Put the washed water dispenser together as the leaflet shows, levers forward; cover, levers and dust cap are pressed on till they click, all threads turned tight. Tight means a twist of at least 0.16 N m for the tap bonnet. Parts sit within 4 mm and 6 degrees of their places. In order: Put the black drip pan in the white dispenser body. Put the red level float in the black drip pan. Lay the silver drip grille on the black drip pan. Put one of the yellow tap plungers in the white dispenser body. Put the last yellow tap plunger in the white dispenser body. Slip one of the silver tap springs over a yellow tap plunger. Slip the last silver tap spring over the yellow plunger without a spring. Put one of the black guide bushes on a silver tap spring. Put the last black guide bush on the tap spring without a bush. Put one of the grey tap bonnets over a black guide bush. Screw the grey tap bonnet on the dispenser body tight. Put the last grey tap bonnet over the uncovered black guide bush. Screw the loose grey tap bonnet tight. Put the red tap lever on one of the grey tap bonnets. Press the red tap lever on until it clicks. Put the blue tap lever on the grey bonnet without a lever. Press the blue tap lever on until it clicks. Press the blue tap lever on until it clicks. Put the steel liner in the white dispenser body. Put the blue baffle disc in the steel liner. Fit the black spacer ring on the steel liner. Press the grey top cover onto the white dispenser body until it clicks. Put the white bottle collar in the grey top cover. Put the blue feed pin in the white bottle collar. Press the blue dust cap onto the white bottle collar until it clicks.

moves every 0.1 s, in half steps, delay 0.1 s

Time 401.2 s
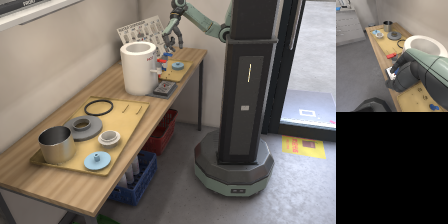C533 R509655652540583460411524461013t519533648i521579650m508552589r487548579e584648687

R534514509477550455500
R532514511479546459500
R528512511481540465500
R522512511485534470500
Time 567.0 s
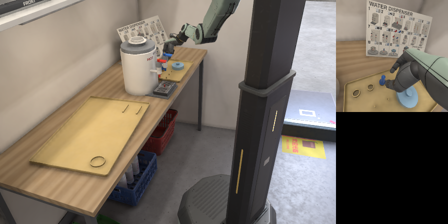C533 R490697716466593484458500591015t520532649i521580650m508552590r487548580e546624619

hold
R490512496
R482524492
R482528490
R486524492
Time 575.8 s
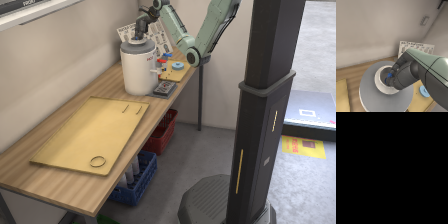C533 R452641656465593485460500592004t520540649i522572650m508554576r487552567e533641586

R500470500
R500462500t501498500i500501500
R500456500
R506446506t500499500m500500502r500499502
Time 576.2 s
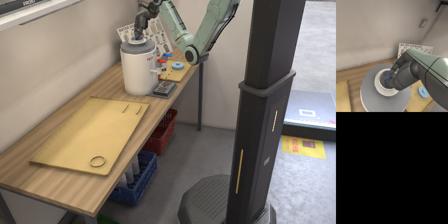C533 R452634656465593485460499592006t520538649i522573650m508554576r487552567e531639589

R514438516498502500500t499499500i499501500m500499506r500497507
R529452533i499502500m500497507r500497508
R543476549500502498500m500499508r500498508
R560510566500504498500m500501505r500499505
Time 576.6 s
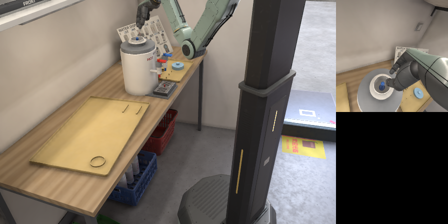C533 R456623660465592485461500592007t520537649i521575650m508552581r487549573e528635596

R572536576500506500500m500501505r500500503
R574552580500506500500r500500502
R572560578500508500500m500500503
R570566576500508500500
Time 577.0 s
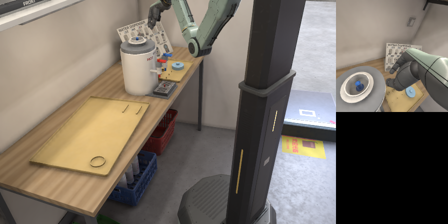C533 R473631679465593486465501594008t520537649i521576650m508552588r487548579e536635601

R568570574502508500500
R568572572502508500500
R568574570502508500500
R566578570502510500500
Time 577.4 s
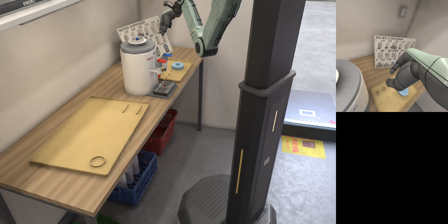C533 R488647695464592487470501595008t520537649i521576650m508553589r487548579e545636603

R564580568502510500500
R560582566502508500500
R558586564502508498500
R556590561502508498500
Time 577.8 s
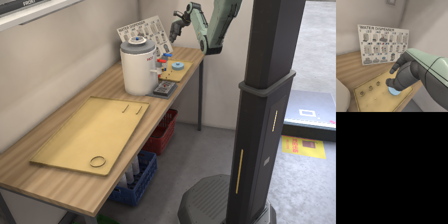C533 R502665710463592489475502597008t520537649i521576650m508553589r487548579e551635606

R552594557504508500500
R539594545504508500500
R529592533502506498500
R521584521502506498500
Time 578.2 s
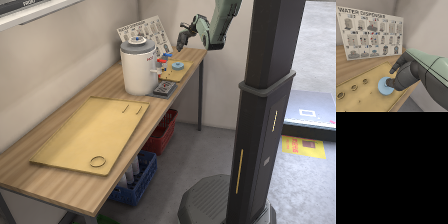C533 R513686722463592491480502598008t520537649i521576650m508553589r487548579e555631612

R510574512
R502556506
R500540502
R498524500
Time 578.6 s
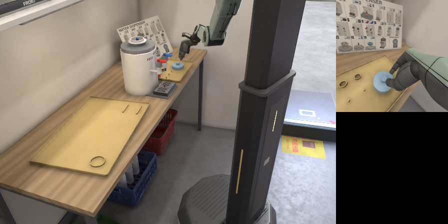C533 R515700724463593492482501598008t520537649i521576650m508553589r487548579e555627617

hold
hold
hold
hold
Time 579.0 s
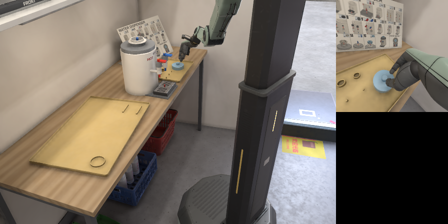C533 R515703724463593493482501598008t520537649i521576650m508553589r487548579e555627618

hold
hold
Rt500497500i500503500
Rt500493500i499506500
Rt500492500i499507500
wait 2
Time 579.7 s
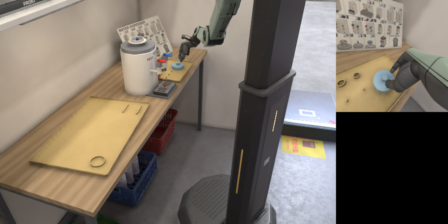C533 R515703724463593493482501598017t520531649i520581650m508553589r487548579e555627617

hold
R498504500
R492514498
R486520496502502500500
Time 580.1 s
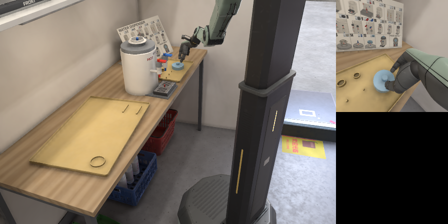C533 R515703724463593493482501598020t520529648i520583650m508553589r487548579e555627618

R484522496
R486520496
R490514498
R492512498
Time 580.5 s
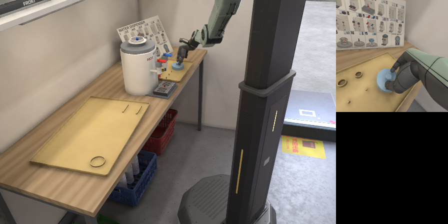C533 R512708724463593494483500599020t520529648i520583650m508553589r487548579e553626619

hold
hold
R500500500
hold
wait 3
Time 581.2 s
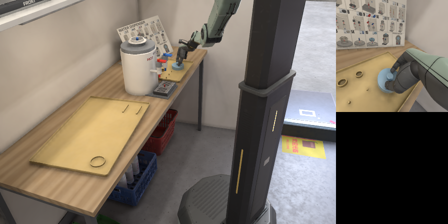C533 R511709724463593494483500599020t520529648i520583650m508553589r487548579e553625619

Rt500503500i500498500
Rt500505500i501495500
R500500502t500505500
Rt500504500i501495500
Rt500504500i500495500
Rt500504500
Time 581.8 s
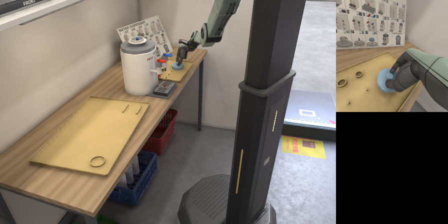C533 R511709724463593494483500599012t520534649i521578650m508553589r487548579e553624620

Rt500499500i500495500
Rt500503499i501496499
Rt501510497i502491497m500500497r500500497
Rt501516495i502487495m500499496r500500496
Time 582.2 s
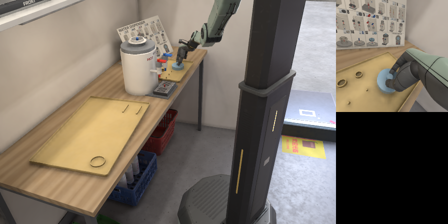C533 R511709724463593494483500599010t520534649i521574650m508553589r487548579e553624620

R500494500t501515496m500500496
R500480498i502486496m500500496r500500497
R500466496m500500496r500500497
R496452492m500500496r500500497
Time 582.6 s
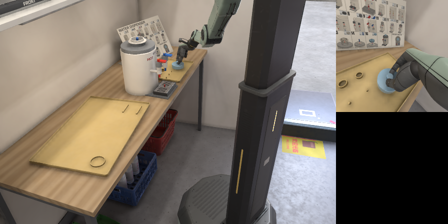C533 R511706724463593494483500599008t520536648i521574650m508553584r487548575e553626618

R492444484m500500496r500501497
R487438476m500500496r500501497
R485436470
R483430466m500501497r500501497
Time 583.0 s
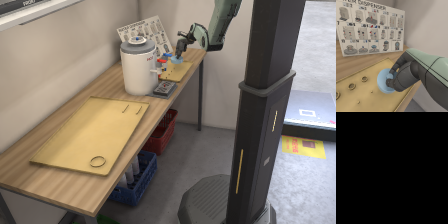C533 R509693720464593494483499599008t520536648i521574650m509553578r487549571e553632610

R479418463
R477406459
R475396457r499502499
R473392457
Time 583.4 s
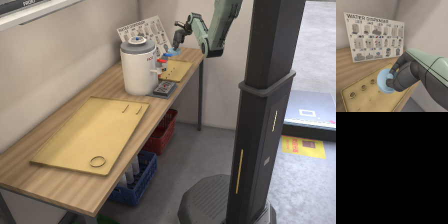C533 R504674711463593495484499599008t520536648i521574650m509554576r487550568e552637602

R469392457
R467394457
R461398453498500502500
R452402445
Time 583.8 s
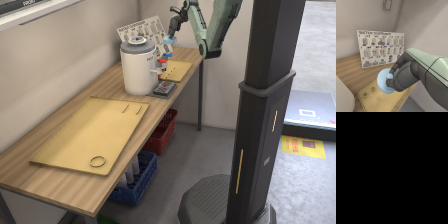C533 R499653702463593495484499599008t520536648i521574650m509554576r486552567e549638601

R442412438
R434422434
R426436428
R422448424
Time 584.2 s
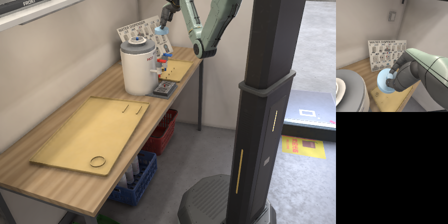C533 R485632687462593495485499599008t520536648i521574650m509554576r486552567e542637600

R418458420498500500500
R414468418
R416480420
R422490426
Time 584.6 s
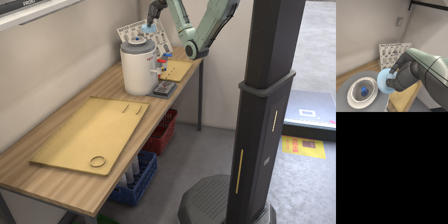C533 R467624669463593495485499599008t520536648i521574650m509554576r486552567e532636596

R434500438
R451510453
R473518473498500500500
R488520488
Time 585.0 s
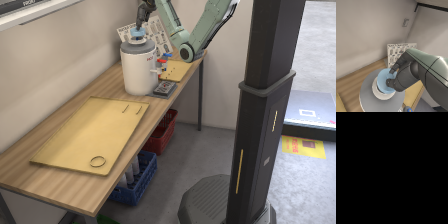C533 R454624658463593495485499599008t520536648i521574650m509554576r486552567e525636590

R496514498
R500504500
hold
hold
Rt503514497
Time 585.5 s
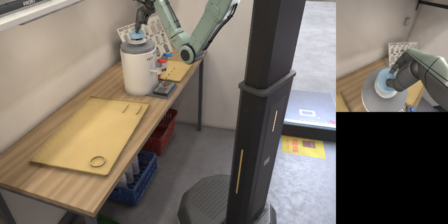C533 R453627656463593494485500599008t520536648i521574650m509554576r486552567e525637588

hold
hold
hold
R500500500
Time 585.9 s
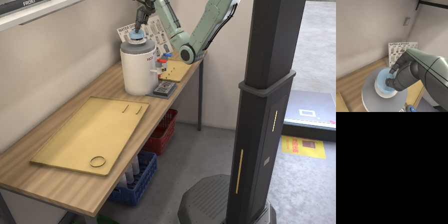C533 R453627656463593494485500599008t521536649i521574650m509554576r486552567e525637588

R500504502t501514496
R498508504
R500510502
R500510500
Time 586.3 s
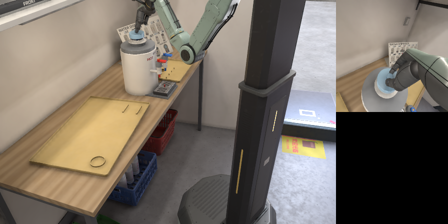C533 R453628657463593494485500599008t521536649i521574650m509554576r486552567e525637588

R500510500
R500510500
R500510500
R500510500
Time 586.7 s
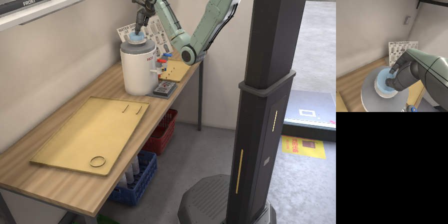C533 R453630657463593494485500599008t521536649i521574650m509554576r486552567e526638587

R500510500
R500510500
R500510500
R500508500
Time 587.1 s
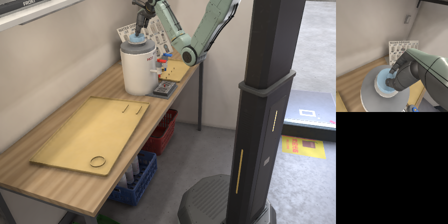C533 R453632657463593494485500599008t521536649i521574650m509554576r486552567e527639586

Rt500514496
R500506500
hold
hold
R500512500
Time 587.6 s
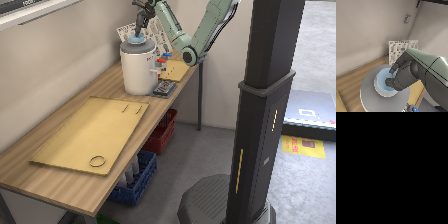C533 R453633657462592495485500599008t521537649i521574650m509554576r486552567e528639586

R500516500
R500520500
R500522500
R498524502
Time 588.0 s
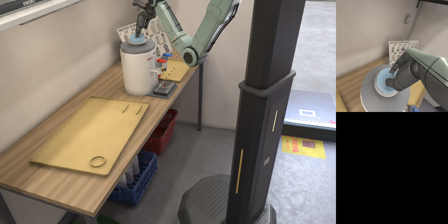C533 R453633656462592495485499599008t522537648i521574650m509554576r486552567e528640585

R498526502
hold
hold
R498520500
R498514500
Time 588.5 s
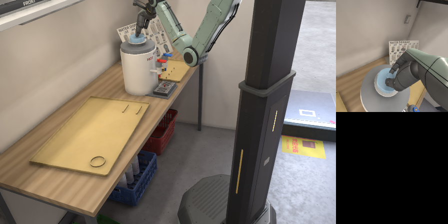C533 R453633657462592495485500599008t522537648i522574650m509554576r486552567e528640585

R498508500
R498504500
hold
R500504500
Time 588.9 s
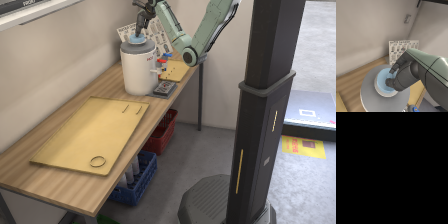C533 R453633657462592494485500599008t521537648i521574650m509554576r486552567e528639585

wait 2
Rt500507498i501493498
R500502500t500501500i500500501
Rt500499500i500501500
R500500500
R500488500t500499500i500500499
R500474500t500499500i500501500
R500462500t500495500i499505500m500500501r500500501
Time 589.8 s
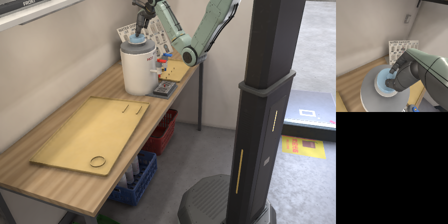C533 R453632657463593494485500599011t521534649i521576650m509554576r486552567e527639586

R504458500t499492500i498509500m500498504r500498505
R518456496t499490500i499511500m500498509r500499506
R536460491t499489500i499511500m500499509r500499506
R560476484t500489500i500511500m499501507r501499506
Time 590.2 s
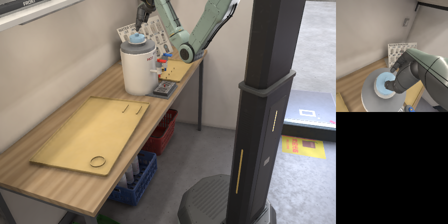C533 R453624656463593495485500599020t520528649i520583650m509552579r486551571e524636589

R583494478t500493500m499501504r501498505
R595508475m500501503r500498504
R597516475m500500502r500499502
R585518478
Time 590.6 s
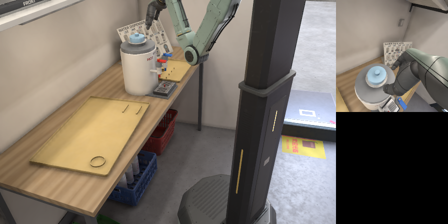C533 R471621652462592495485499599038t520517649i520595650m508553589r487549579e532640587

R568514482
R550508487
R532504491
R514504496
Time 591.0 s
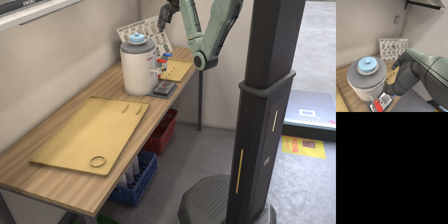C533 R487623647462592495485499599039t520516649i520595650m508552590r487548579e542645582

R504502500
hold
hold
hold
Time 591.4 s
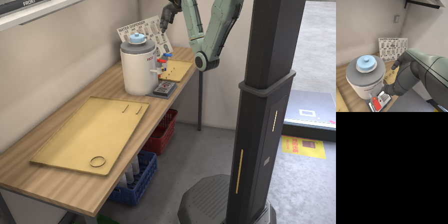C533 R489624647463593494485500599039t520516649i520595650m508552590r487548579e543645582

hold
hold
hold
hold
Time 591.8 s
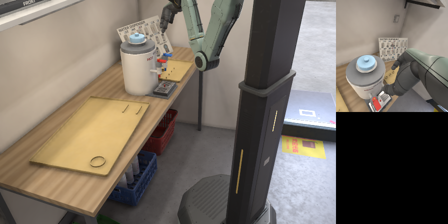C533 R489624647463593494485500599039t520516649i520595650m508552590r487548579e543645582

hold
hold
hold
hold
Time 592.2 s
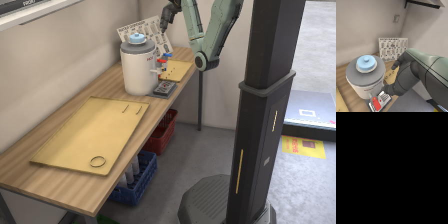C533 R489624647463593494485500599039t520516649i520595650m508552590r487548579e543645582

done
